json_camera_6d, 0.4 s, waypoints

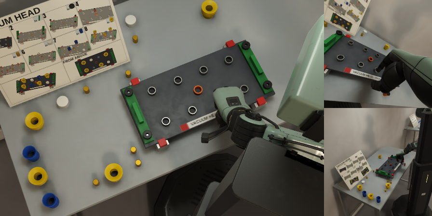R 168 18 1332, -1 33 94, -12 -94 33, 20, tips 20 29 149, 20 84 150, 8 52 89, -13 48 79. Base. Camera 2245, 1 -33 -94
{"arm": {"position": [0.168, 0.018, 1.332], "rotation": [-0.993, 0.107, -0.047, -0.116, -0.938, 0.326], "gripper": 0.020, "thumb": [0.020, 0.029, 0.149], "index": [0.020, 0.084, 0.150], "middle": [0.008, 0.052, 0.089], "ring": [-0.013, 0.048, 0.079]}, "base": [0.000, 0.000, 0.000]}

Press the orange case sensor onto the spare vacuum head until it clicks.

{"arm": {"position": [0.232, 0.009, 1.347], "rotation": [-0.944, -0.312, 0.109, 0.330, -0.890, 0.314], "gripper": 0.024, "thumb": [0.019, 0.026, 0.149], "index": [0.019, 0.086, 0.150], "middle": [0.008, 0.053, 0.089], "ring": [-0.013, 0.049, 0.079]}, "base": [0.000, 0.000, 0.000]}
